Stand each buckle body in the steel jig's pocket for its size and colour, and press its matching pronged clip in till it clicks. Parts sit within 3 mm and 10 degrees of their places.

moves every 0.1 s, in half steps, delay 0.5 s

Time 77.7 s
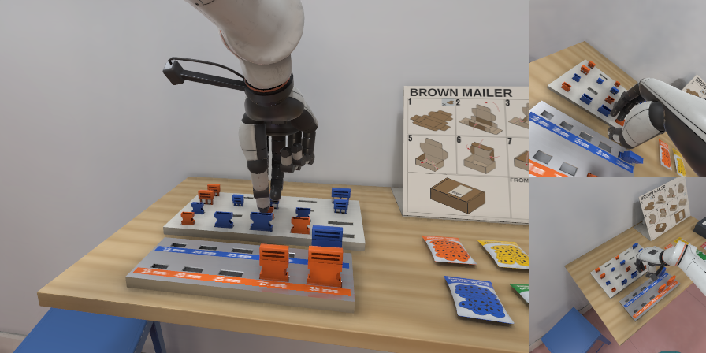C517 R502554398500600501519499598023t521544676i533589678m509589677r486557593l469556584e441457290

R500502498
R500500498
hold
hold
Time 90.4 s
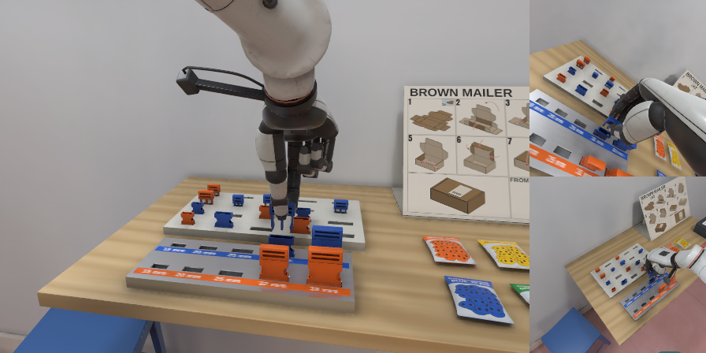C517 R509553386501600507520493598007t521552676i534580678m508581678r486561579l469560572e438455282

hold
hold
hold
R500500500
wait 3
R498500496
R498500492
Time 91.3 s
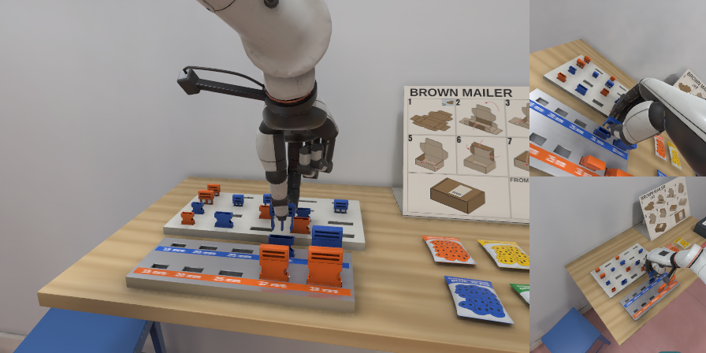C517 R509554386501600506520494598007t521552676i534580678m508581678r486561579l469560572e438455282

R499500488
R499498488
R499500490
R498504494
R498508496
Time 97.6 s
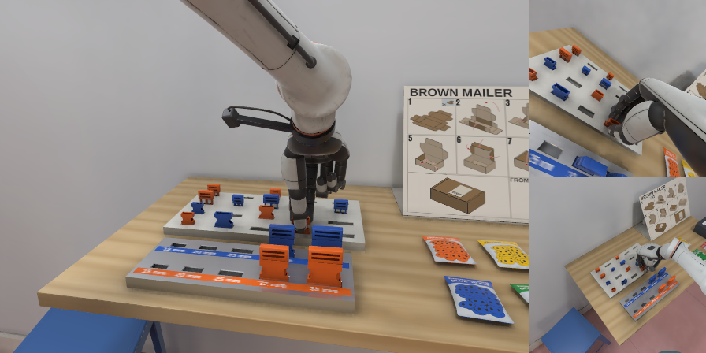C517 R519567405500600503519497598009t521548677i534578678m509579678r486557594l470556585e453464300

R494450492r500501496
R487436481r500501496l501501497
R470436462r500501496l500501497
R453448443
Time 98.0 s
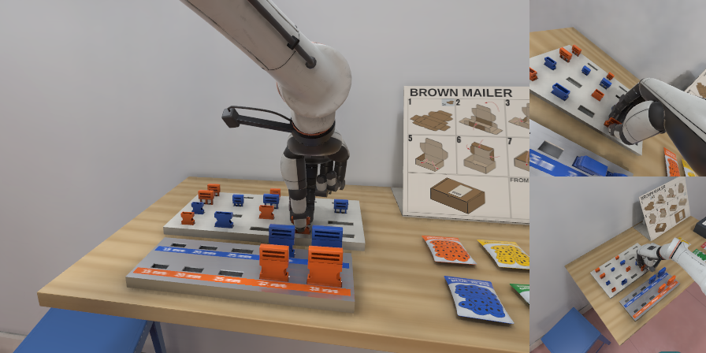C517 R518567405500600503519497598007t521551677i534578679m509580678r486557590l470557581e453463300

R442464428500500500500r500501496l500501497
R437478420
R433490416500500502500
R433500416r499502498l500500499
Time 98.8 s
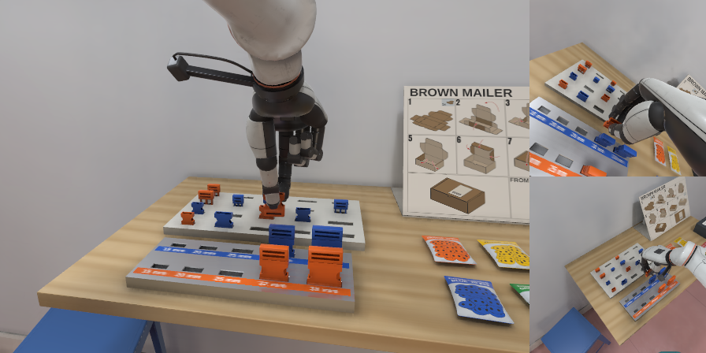C517 R502550385501600506520494598007t521551677i534578679m509580678r486559581l469559573e433454278

R489546485498500502500
R496530496
R500518498
R500508500
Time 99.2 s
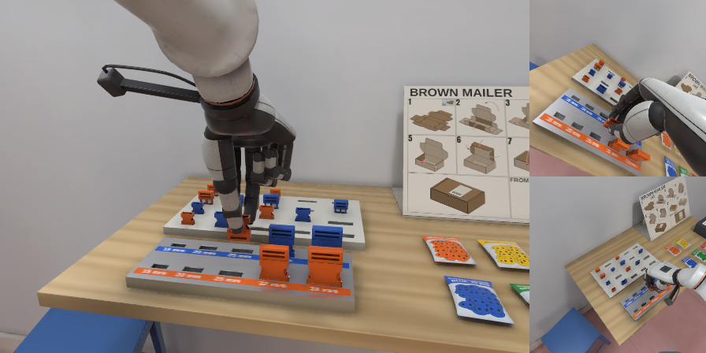C517 R490555371502600506520494598007t521551677i534578679m509580678r485560580l469559573e422453267

R500502500
hold
R500500498
hold
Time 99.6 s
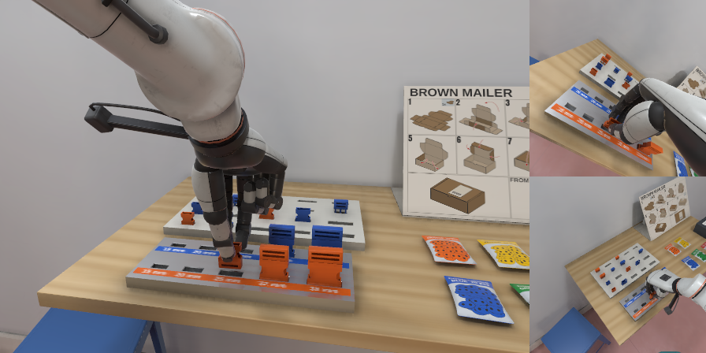C517 R489563370501600505520495598007t521551677i534578679m509580678r485560580l469559573e423453268

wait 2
R500500500
R500504498
R500508498
R500508498
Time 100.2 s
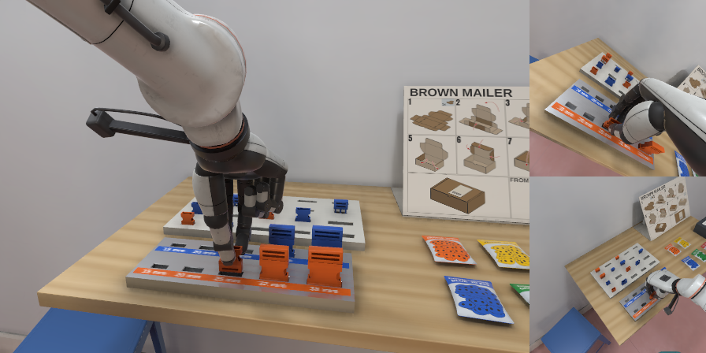C517 R489563370501600505520495598007t521551677i534578679m509580678r485560580l469559573e424453268

R500506500
R500508500
R498510498
R500510498
R500508498
R500506498
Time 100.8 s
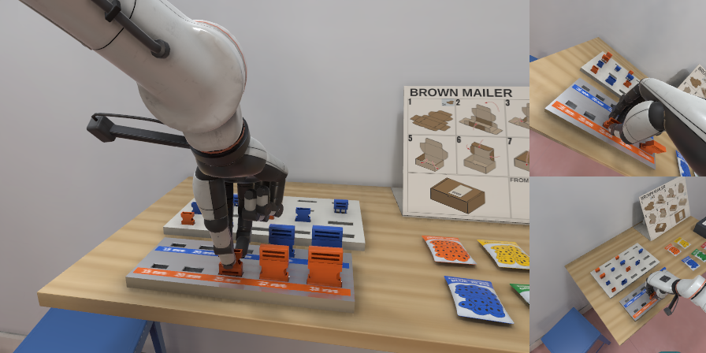C517 R489565369501600505520495598007t521551677i534578679m509580678r485560580l469559573e424453269

hold
hold
Rt500507498i499496498m500497498
R498498498t500499500i500499500m500499500
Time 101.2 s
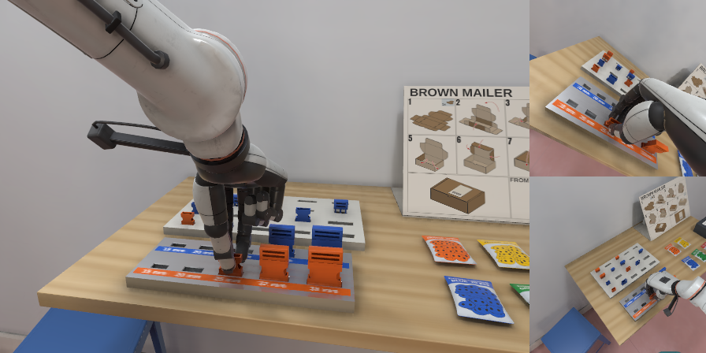C517 R489567369501600505520495598007t521551677i534578679m509580678r485560580l469559573e425453270

Ri500501500m500501500
Rt500499500i500502500m500502500
R500498500t500499500i500503500m500503500
R500494500t500498500i500503500m500503500
R500482500t500493500i500509500m500507500r500500504l501498503
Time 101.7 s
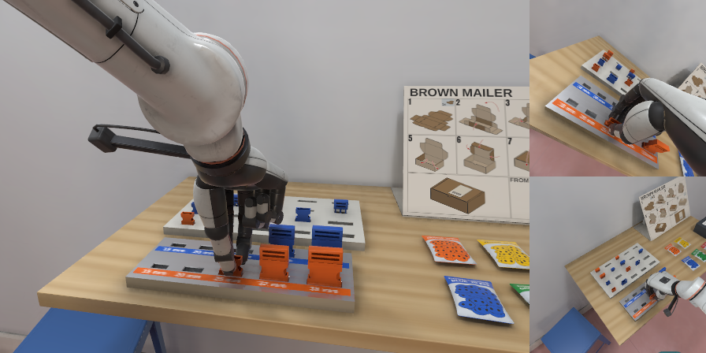C517 R489567369501600505520495598007t521551677i534579678m509580678r485560580l469559573e425453270

R500466502t500495500i500507500r500498505l501497505
R495450516r501496506l501497508
R490444537t501500500r500498507l500500505
R482456565t501501499i500500499r500499506l500500504
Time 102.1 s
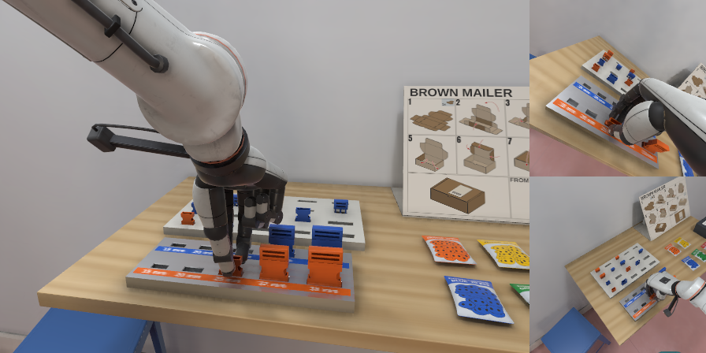C517 R489567369501600505520495598012t521549677i534582679m509582678r485560580l469559573e425453270

R475474587r500501505l501500502
R470488600r500500503l501500502
R470496604500498500500r500500503l501500502
R468502604l500500502
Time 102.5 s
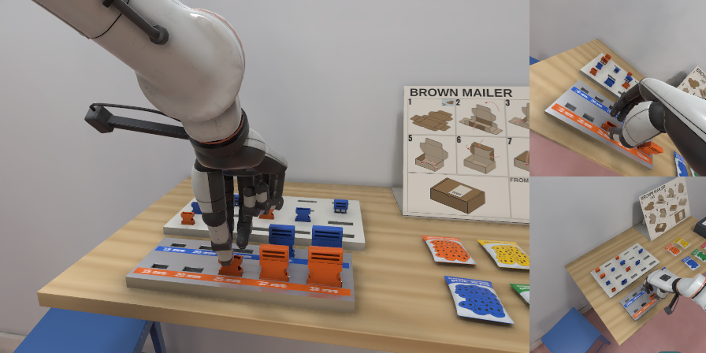C517 R488559372501600505520495598024t521543677i534589679m509589678r486557586l469556579e423453267

R470502602
R470502602
R470502604
R468502604502500500500
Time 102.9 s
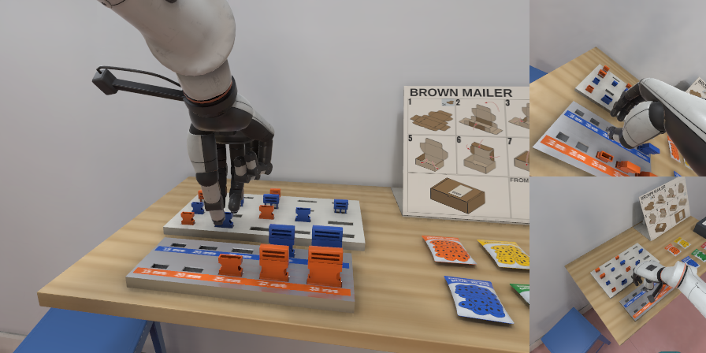C517 R483554391501600504520496598023t522544676i534589678m509589678r486557592l470556583e430453277

R468504602
R470508596
R475514587
R482522561
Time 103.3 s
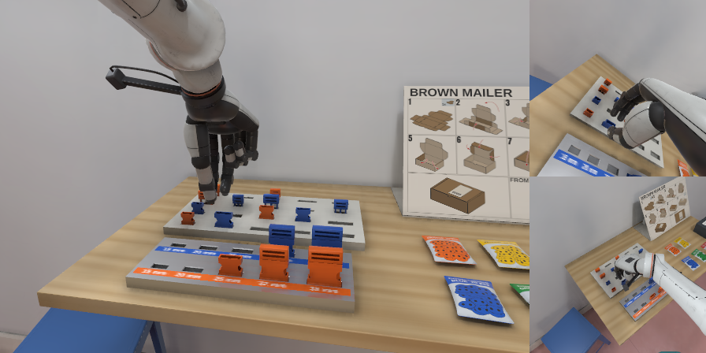C517 R478555413501600502519498598023t522544676i534589678m509589678r486557594l469556584e435457293

R490526533
R495518514
R500508502
R500502498
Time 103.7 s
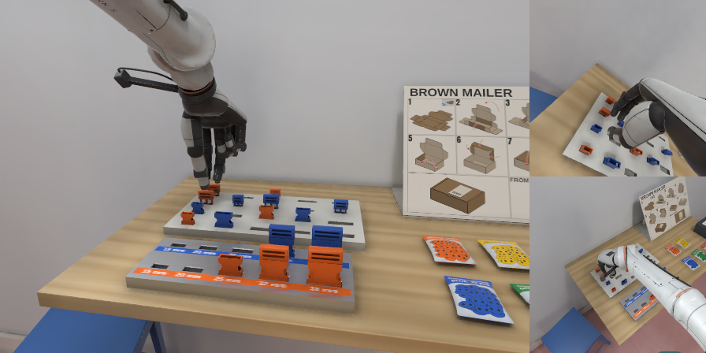C517 R471556435500600501519499598023t522544676i534589678m509589678r486557594l469556584e438463309

hold
R500500498
hold
hold
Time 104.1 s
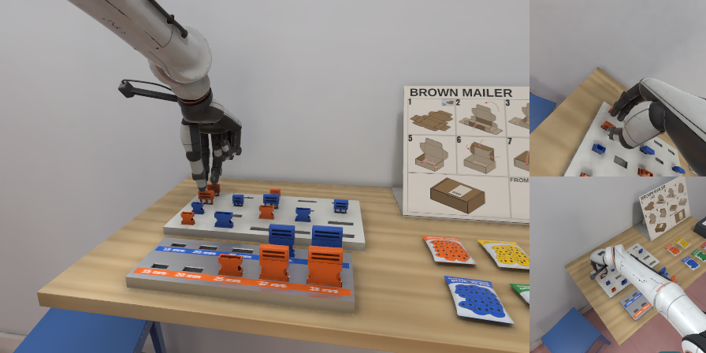C517 R469561442501600502519498598023t522544676i534589678m509589678r486557594l469556584e438466314

hold
hold
R502498496
hold
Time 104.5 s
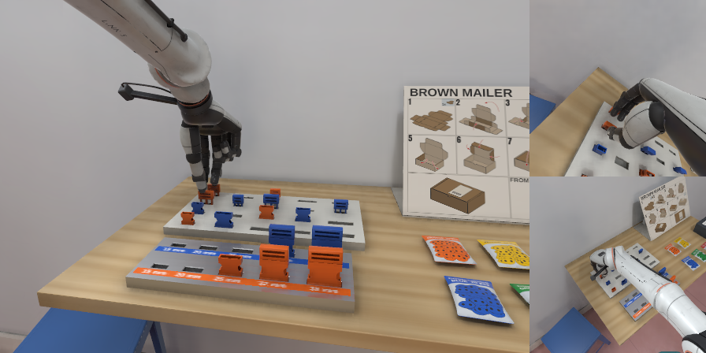C517 R470561442501600503519497598023t522544676i534589678m509589678r486557594l469556584e438466313

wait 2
R500506498
R500516498
R500522498
R500520498t500502500i500498500m500496499
R500516498t500504500i500496500m500494499
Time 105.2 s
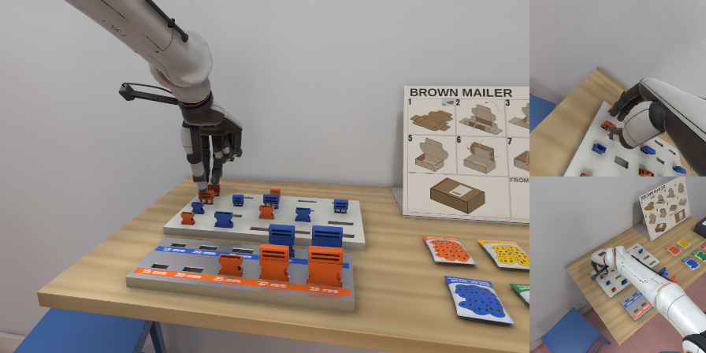C517 R470561442501600503519497598023t522544676i534589678m509589678r486557594l469556584e438466313

R500510498
R500504498t500504500i500496500m500496500
Rt500503500i500496500m500496500
Rt500503500i500496500m500496500
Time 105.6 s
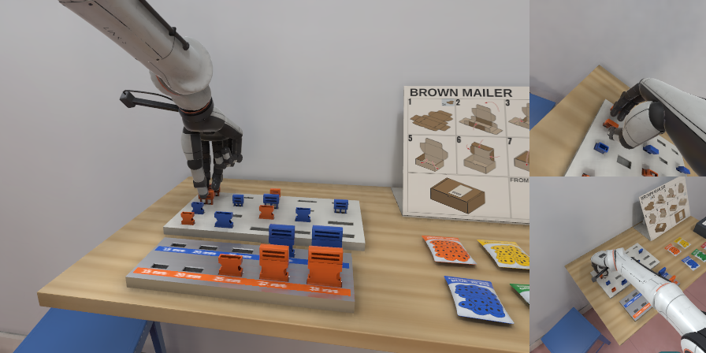C517 R470565442501600503519497598022t522545676i534588678m509588678r486557594l469556584e439466314

Rt499504500i500496500m500496500
Rt499499500i500496500m500501500
Rt500501500i499500500m500499500
Rt500506498i499499499m500497499r500500499l501500499
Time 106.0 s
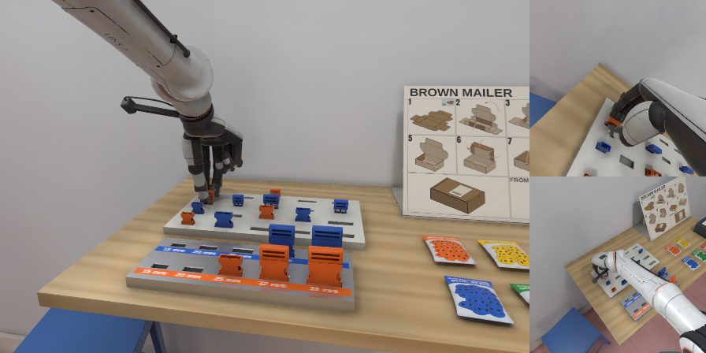C517 R470567442501600503519497598011t522550676i534583678m509582678r486557594l469556584e439467315

Rt501512497i499498499m500495498r500500496l501500496
R500496498t501513496i499495498m500494497l501501496
R500484498r500500496l501501496
R500470494i499494498m499493497r500500496l501501497
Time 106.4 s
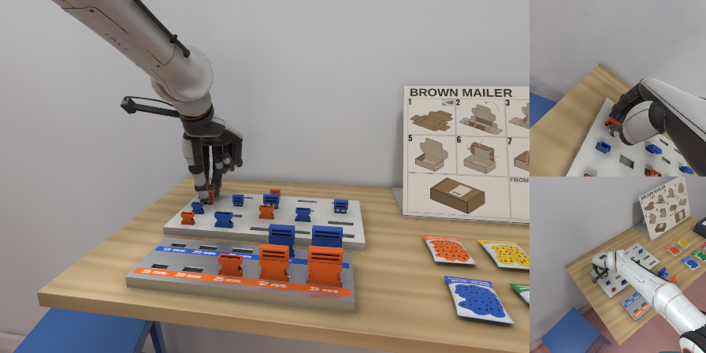C517 R470567442501600503519497598010t521549677i534580678m509581678r486557594l469556584e439467315

R508456474r500500496l501501497
R515452451r500501496l500501497
R523458425r500501496l500501497
R528470406500498500500
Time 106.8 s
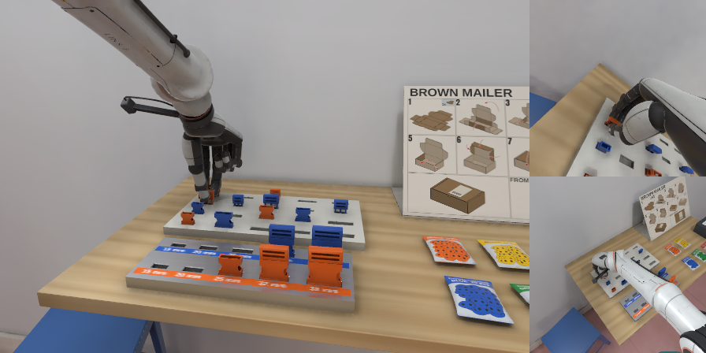C517 R470566442501600503519497598007t522552676i533580678m509579678r486557589l470557580e439467315

R532480398r499501496l500501497
R532484396
R532488396
R533488394m500494498r500502498l500500499
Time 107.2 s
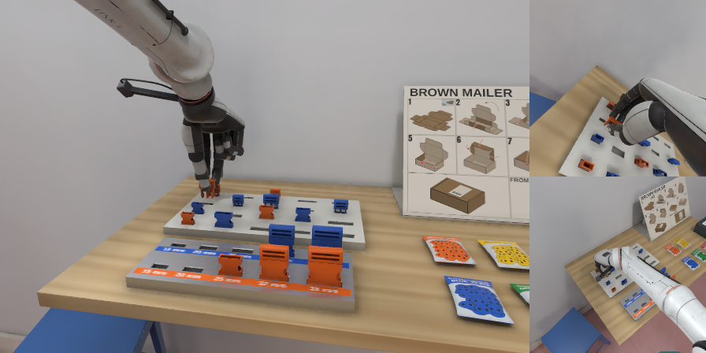C517 R473557432501600504519496598007t522552676i533580678m509579678r486558584l470558576e437461305

R533488394
R533488394498498500500
R530490396
R530494400
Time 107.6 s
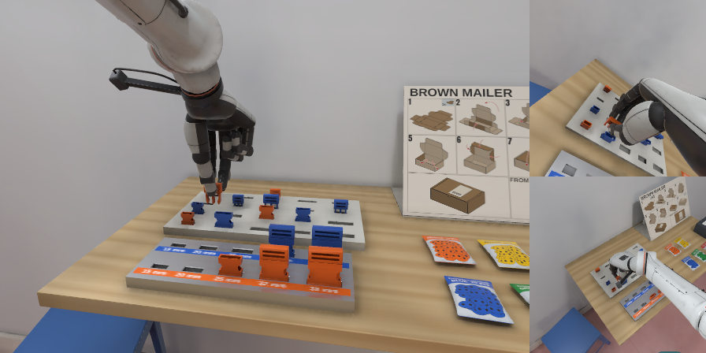C517 R479554410501600505519495598007t522552676i533580678m509579678r486558581l469559573e434455287

R527504414
R522514431
R513520459
R505520480
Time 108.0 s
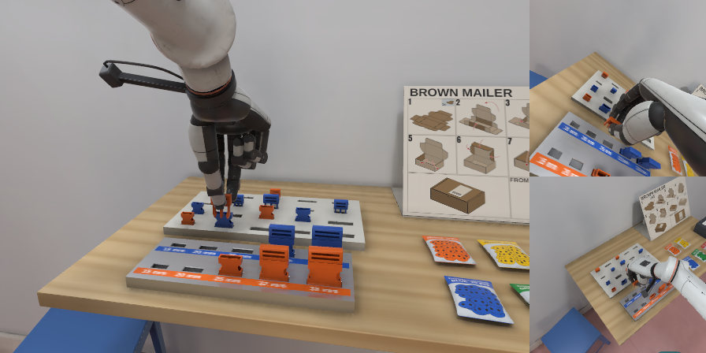C517 R486551387501600506518494598007t522551676i533580678m509579678r486560579l469559572e427453273

R502516494
R502510498
hold
hold
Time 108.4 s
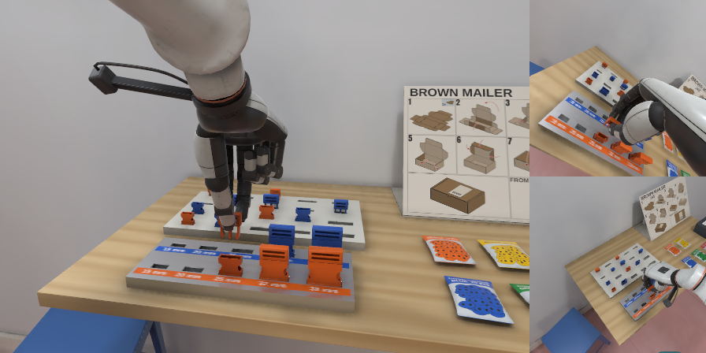C517 R490553373501600506518494598007t522551676i533580678m509579678r486560579l469559572e422453267

hold
hold
hold
hold
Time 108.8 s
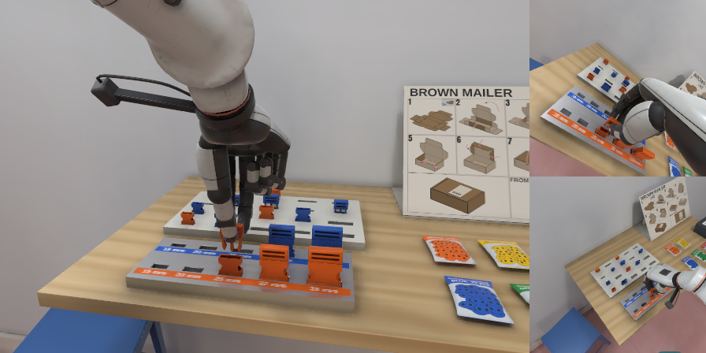C517 R490556372501600505518495598007t522551676i533580678m509579678r486560579l469559572e423453268

hold
hold
R498500500
hold
hold
R500500500
Ri499495499m499493497r499501500
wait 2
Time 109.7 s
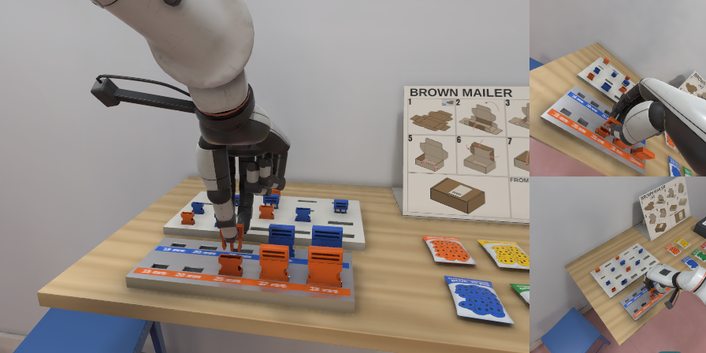C517 R490556372501600504518495598007t522551676i533580678m509579678r486560579l469559572e423453268

R498500496
R498500492
R499500488
R499500490
R498502492
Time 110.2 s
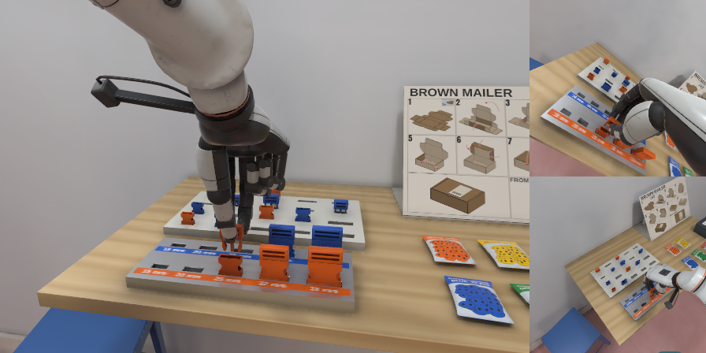C517 R490556372501600504518495598007t522551676i533580678m509579678r485560580l469559572e423453268

R498504494
R500506498
R500508500
R500510500
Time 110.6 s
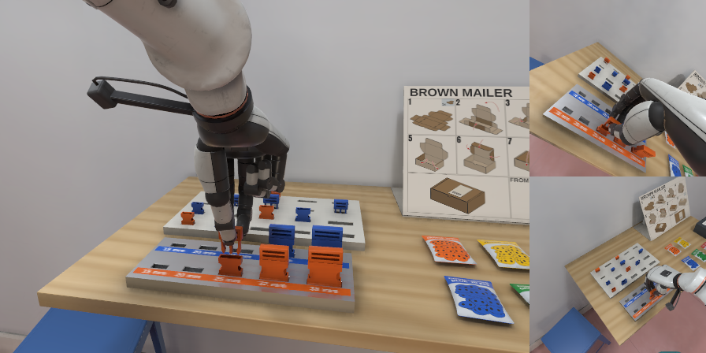C517 R490556370501600505518495598007t522551676i533580678m509579678r485561580l469559572e422453267

R500510498
hold
hold
hold
